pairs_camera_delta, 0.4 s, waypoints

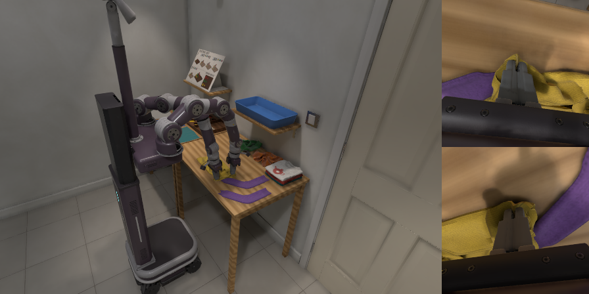R 74 161 1568, -7 87 49, 37 48 -80, 3. L -28 189 1532, 10 82 56, -54 -43 72, 4. Base. Camera 951, 2 -86 -50

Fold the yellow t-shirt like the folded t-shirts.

R: position x=-1 y=-34 z=-13 rotation rx=-0.4 ry=+0.0 rz=+0.1 grip=-3 | L: position x=-1 y=-35 z=-17 rotation rx=+1.1 ry=+1.0 rz=-0.4 grip=-4 | base forward=+0 left=+0 turn_left=+0.0
